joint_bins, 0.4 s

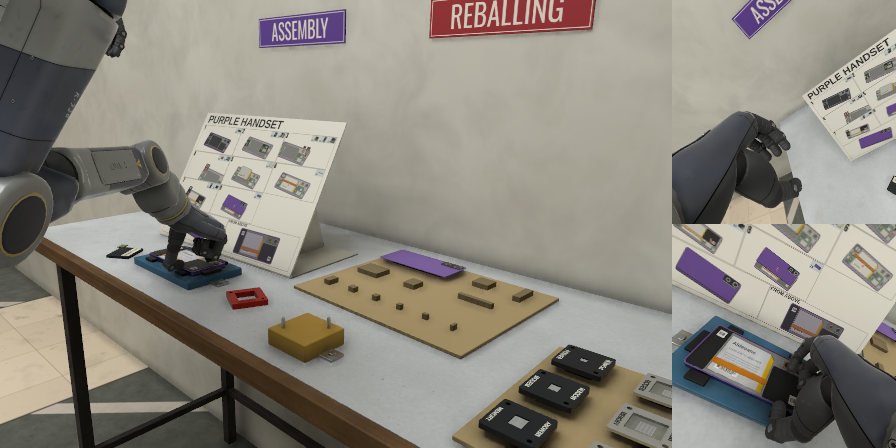R joints 31 -24 -50 101 -37 -48 52, 379 -52 19, 10 21 -97, 93 -37 2, 27, tips 17 19 106, 16 75 108, 6 45 63, -10 43 56, -22 42 51. L joints 33 62 -22 99 42 -115 2, 514 256 396, -1 0 -100, -96 26 1, 38, tips 15 -21 125, 21 -74 125, 4 -73 125, -13 -73 121, -28 -76 109. Torso joints 670. Base. Camera -350 -633 335, 89 38 -25, 40 -92 1

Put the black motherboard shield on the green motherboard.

128 128 128 128 128 128 128 86 128 126 129 128 129 128 128 128 130 128 127 130 128 127 130 128 128 128 128 128 128 128 102 128 128 128 128 128 128 128 128 128 128 128 128 128 128 128 128 128 128 128
